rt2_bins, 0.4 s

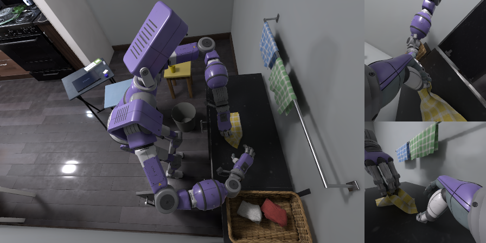R 511 -191 853, -3 75 -66, 80 41 43, 59, tips 15 10 125, 21 84 125, 4 84 125, -12 84 122. L 441 -102 888, 19 -15 -97, 1 99 -15, 0, tips 13 -39 125, 25 -49 125, 4 -50 125, -13 -47 122. Base. Camera 349 -537 1750, -14 52 -84, 99 3 -15

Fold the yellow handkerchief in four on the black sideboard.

0 121 132 129 144 158 103 98 128 128 128 128 128 128 128 128 128 128 128 128 128 128 128 128 128 128 255 128 128 128 128 128 128 128 128 128 128 128 128 128 128 128
